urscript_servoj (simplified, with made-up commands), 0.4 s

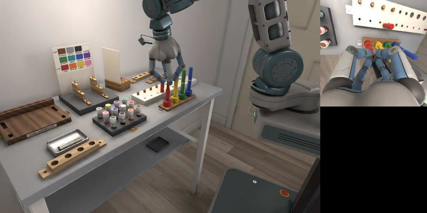R joints -53 28 17 99 35 70 135, 496 189 129, -7 -25 -97, -78 -59 21, 23, tips 0 -21 157, 21 0 157, 0 21 157, -21 0 158. Torso joints 499. Base. Camera 173 850 408, 41 -77 -48, -87 -49 4
servoj([-0.9273, 0.4807, 0.2975, 1.7339, 0.6152, 1.2219, 2.3496])
rq_move(218)
set_thumb([0.000, -0.021, 0.157])
set_index([0.021, 0.000, 0.157])
set_middle([0.000, 0.021, 0.157])
set_ring([-0.021, 0.000, 0.158])
set_torso([0.499])
set_base([0.000, 0.000, 0.0000])

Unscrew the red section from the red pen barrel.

servoj([-0.9442, 0.5181, 0.3135, 1.7712, 0.5347, 1.1689, 2.4104])
set_base([0.000, 0.000, -0.0002])
